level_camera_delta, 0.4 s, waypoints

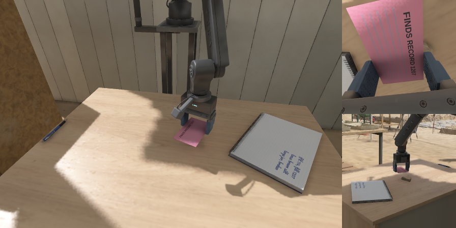R 79 387 498, 0 100 0, -86 0 51, 76. Camera 465, -1 57 82, 100 1 0

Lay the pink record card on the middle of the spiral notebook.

R628502501500448500499
